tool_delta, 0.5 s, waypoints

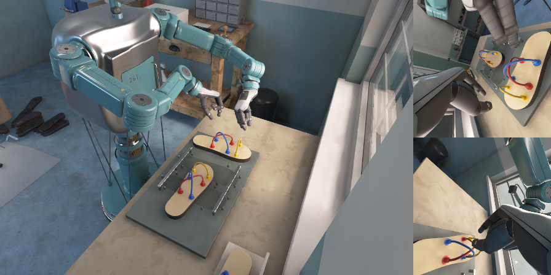R 56 646 890, 28 92 -29, 87 -11 49, 10, tips 15 29 124, 16 64 125, 6 44 74. L 181 646 828, 30 92 -27, 61 4 79, 9, tips 15 -30 124, 15 -64 126, 7 -44 74. Base. Camera 817, 2 65 76, 100 -3 0

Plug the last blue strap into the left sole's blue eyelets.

done
